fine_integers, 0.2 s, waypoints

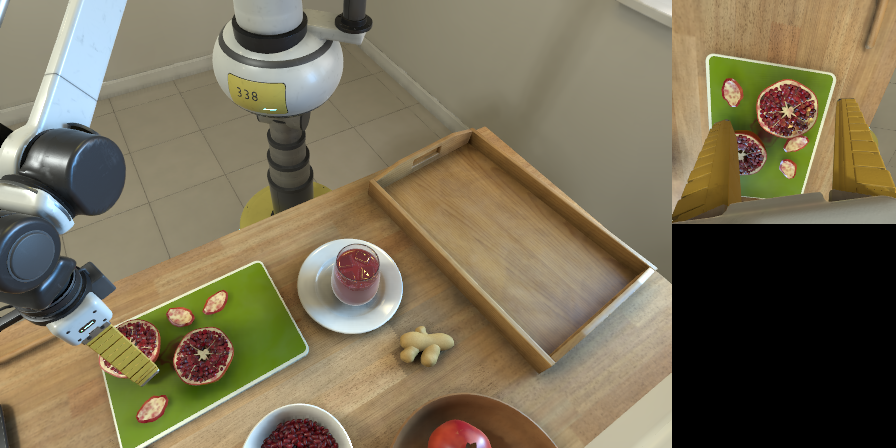R 778 39 82, -1 0 -100, -42 -91 0, 111. Camera 885 376 648, -57 -13 -81, -26 97 3
77798,3922,8176,-30664,6712,122,11096

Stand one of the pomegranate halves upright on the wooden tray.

77826,3924,7728,-30658,6714,-96,11098
